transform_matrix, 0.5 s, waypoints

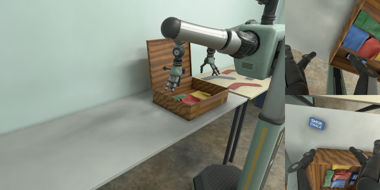R 564 -343 166, -1 4 -100, -99 -17 0, 91, tips 0 -55 146, 23 102 129, 0 54 147, -23 99 132. L 408 281 222, 0 0 -100, 34 -94 0, 90, tips 0 55 145, 23 -103 129, 0 -53 147, -23 -102 129. Base. Camera -362 1212 684, 70 -59 -41, -64 -77 2
right matrix: 0.167 -0.986 -0.005 0.564 -0.985 -0.167 0.043 -0.343 -0.044 -0.002 -0.999 0.166; gripper: 0.091; thumb: 0.000 -0.055 0.146; index: 0.023 0.102 0.129; middle: 0.000 0.054 0.147; ring: -0.023 0.099 0.132
left matrix: 0.941 0.338 -0.003 0.408 0.338 -0.941 0.004 0.281 -0.002 -0.005 -1.000 0.222; gripper: 0.090; thumb: 0.000 0.055 0.145; index: 0.023 -0.103 0.129; middle: 0.000 -0.053 0.147; ring: -0.023 -0.102 0.129
base: 0.000 0.000 0.000

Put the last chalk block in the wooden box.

right matrix: -0.248 -0.969 0.006 0.643 -0.968 0.248 0.042 -0.394 -0.042 0.005 -0.999 0.096; thumb: 0.000 -0.056 0.145; index: 0.023 0.102 0.130; ring: -0.023 0.103 0.129
left matrix: 0.941 0.338 -0.003 0.409 0.338 -0.941 0.003 0.281 -0.002 -0.004 -1.000 0.222; ring: -0.023 -0.103 0.129
